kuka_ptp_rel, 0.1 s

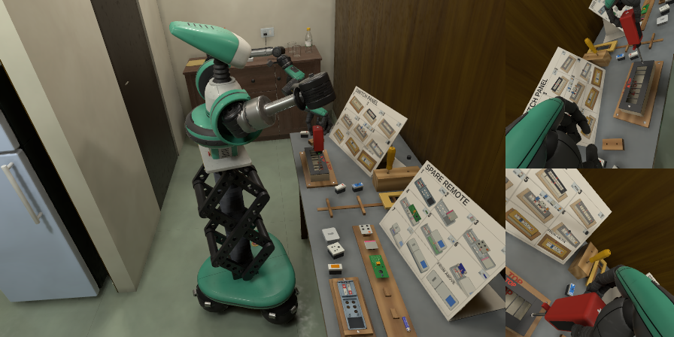R joints 121 34 -114 132 -108 94 -73, 374 -109 260, -6 -23 -97, 96 -27 0, 36, tips 19 18 124, 22 69 125, 7 68 125, -10 43 55, -22 42 51. L joints 108 85 -100 120 108 -60 -23, 410 253 288, -1 0 -100, -58 82 1, 7, tips 17 -31 106, 18 -63 108, 7 -43 74, -10 -40 66, -21 -39 60. Torso joints 324. Base. Camera -162 -1321 993, 16 81 -56, 96 -26 -10

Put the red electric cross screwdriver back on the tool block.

R: GRIP(20.2)
L: GRIP(7.2)
